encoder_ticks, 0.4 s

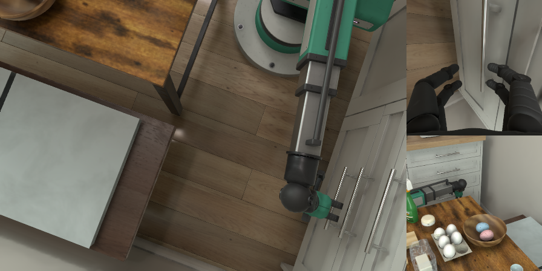R joints -9 51 129 36 -85 -83, 701 244 234, 0 59 -81, -1 81 59, 52, tips 18 -35 147, 18 33 147, -18 32 147, -18 -33 147. Torso joints 289. Camera 698 -140 1213, -7 -3 -100, -35 94 0
1950,51,129,2455,1078,1100,52,18,-35,147,18,33,147,-18,32,147,-18,-33,147,289

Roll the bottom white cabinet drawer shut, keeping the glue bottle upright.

2016,48,125,2461,1041,1045,126,18,-74,147,18,73,146,-18,73,147,-18,-74,146,289
